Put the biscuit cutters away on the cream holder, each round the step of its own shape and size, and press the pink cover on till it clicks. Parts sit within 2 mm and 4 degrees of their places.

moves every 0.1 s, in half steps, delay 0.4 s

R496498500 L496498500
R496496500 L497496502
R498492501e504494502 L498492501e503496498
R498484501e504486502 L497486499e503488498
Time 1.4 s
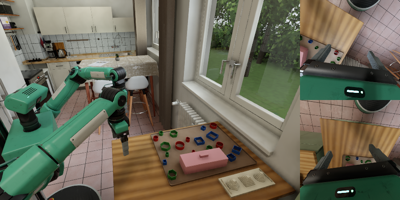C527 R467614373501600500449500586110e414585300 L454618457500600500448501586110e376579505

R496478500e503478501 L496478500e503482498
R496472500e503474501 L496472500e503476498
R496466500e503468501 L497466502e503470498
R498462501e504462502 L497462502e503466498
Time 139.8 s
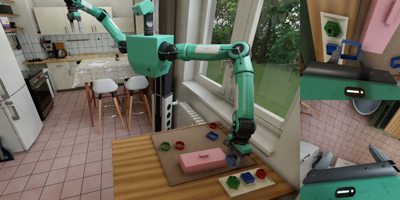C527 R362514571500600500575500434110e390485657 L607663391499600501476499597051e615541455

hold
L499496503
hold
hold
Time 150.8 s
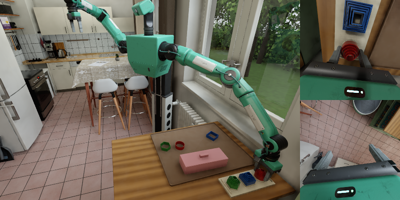C527 R362514571500600500575500434110e390485657 L640681384500600500477500597051e610571452

L499492503
L493464504
L483436506500498500500
L458424511500494500500
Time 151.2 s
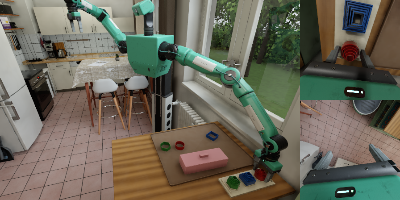C527 R362514571500600500575500434110e390485657 L640682384500600500477500597062e610571452

L432430515498492501511
L415444521498490501500
L405462524500490500500
L401474525501490502500
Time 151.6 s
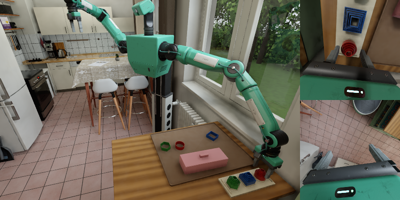C527 R363514571499600500575500434110e390485657 L637673385500600500476500597062e613562453

L400482528501490502500
L403490533501490502500
L402496535500488500500
L403496537500488500500
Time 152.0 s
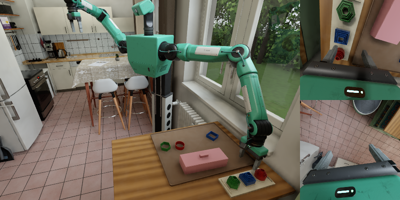C527 R362514571500600500575500433110e390485657 L618662389500600499469501595073e616543455

L403496540501490502500
L404498542501490502500
L403500544500490500500
L408498546498490501500
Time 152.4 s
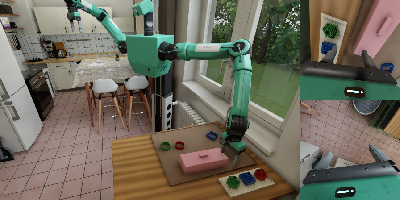C527 R362514571499600500575500434110e390485657 L596661396500600500461500592073e616537456

L411498549499490503500
L408498553501488502500
L411498554500488500500
L413498557500490500500
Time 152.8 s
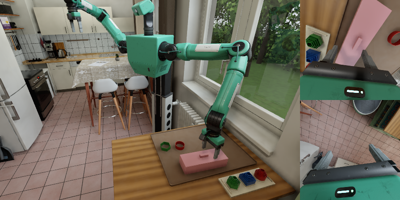C527 R362514571500600500575500434110e390485657 L575661405500600500454500589073e615538455

L412500560500490500500
L415504560500490500500
L418510561501490502500
L420518565501490502500
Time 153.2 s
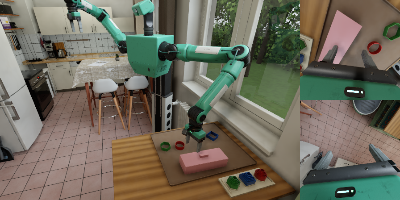C527 R362514571500600500575500434110e390485657 L555660417500600500447500585073e615544454

L426526563500490500500
L433540559500490500500
L444554550500490500500e466590497
L467558534e472568500
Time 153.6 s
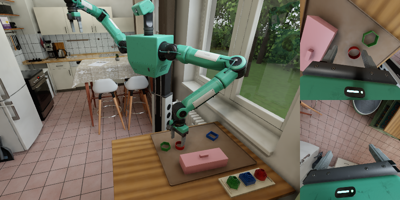C527 R362514571500600500575500434110e390485657 L536662430500600500440500580073e613557452

L486550515e483544503
L499528505
L502508503
hold
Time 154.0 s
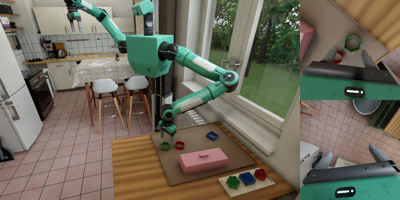C527 R362514571500600500575500434110e390485657 L522672442500600500435500576073e607576451

hold
hold
L501498502500498500500
L500506500
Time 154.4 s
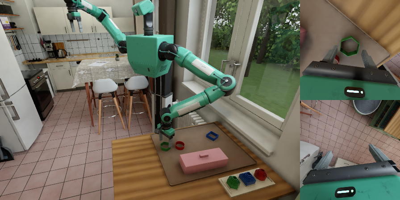C527 R362514571500600500575500434110e390485657 L521678443500600500435500576073e604582452

L502520499
L502528499
L503528501
L501520502
L500508500
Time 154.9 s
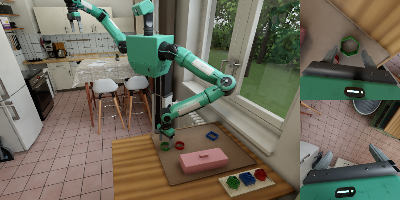C527 R362514571500600500575500434110e390485657 L521679443500600500434500575073e604582452

L500502500
hold
hold
L501498502498500501481
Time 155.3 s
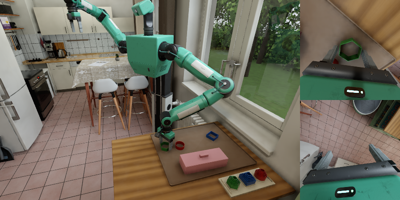C527 R362514571500600500575500434110e390485657 L522685442500600500434500575073e603586453

hold
hold
hold
L503494501
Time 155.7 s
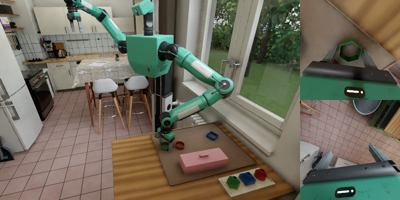C527 R362514571500600500575500434110e390485657 L521685442500600500434500575073e603586453

L506464499
L512432493
L525418480
L542418465502498499500
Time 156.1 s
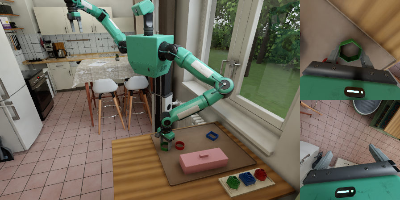C527 R362514571500600500575500434110e390485657 L521685442500600499434500575059e603586453

L560430452
L571448443
L577466437500498500500
L579476434
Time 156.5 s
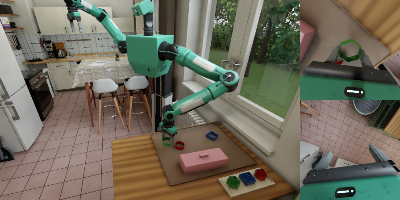C527 R362514571500600500575500434110e390485657 L526670439500600499434500575059e607576451

L581486433500498500500
L583492432
L584496433
L582498434499498498500
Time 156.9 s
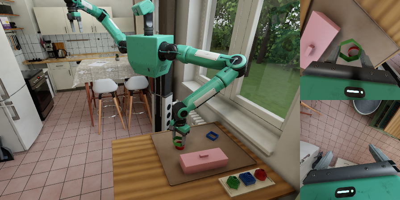C527 R362514571500600500575500434110e390485657 L541660425500600500433500574059e613555452

L581498433
L583498432
L584498433498498501500
L582500434
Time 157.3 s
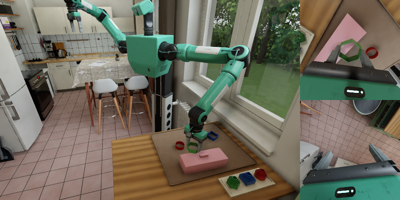C527 R362514571500600500575500434110e390485657 L559659410500600500432500573059e615544454

L580502435499498498500
L581506433
L579512434
L573520440499498498500
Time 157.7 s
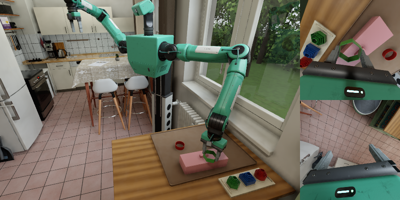C527 R362514571500600500575500434110e390485657 L577659394499600500431500572059e615543454

L551530460
L526538482
L509524495
hold
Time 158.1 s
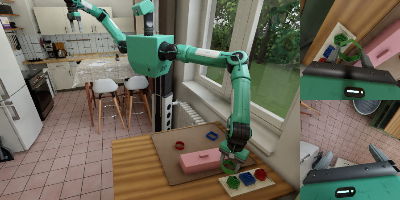C527 R362514571500600500575500434110e390485657 L595661379499600500430500572059e614551453

hold
hold
hold
hold
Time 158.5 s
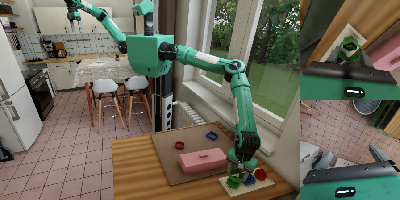C527 R362514571500600500575500434110e390485657 L600668374500600500430500571059e611562452

L499514503
L499528503
L499536503
L498538501
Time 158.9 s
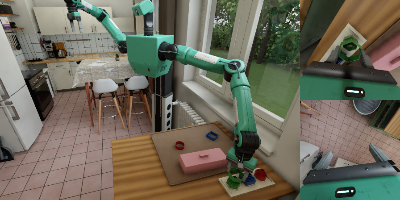C527 R362514571500600500575500434110e390485657 L600667374500600500430500571059e611561452

L499538503
L499536503
L499526503
L499514503
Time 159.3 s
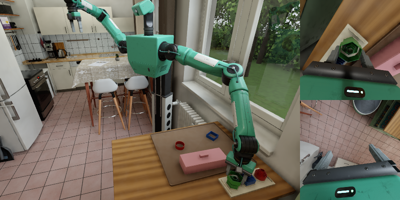C527 R362514571500600500575500434110e390485657 L600674374500600500430500571059e610566451

L501506502
L499504503
L499502503
hold
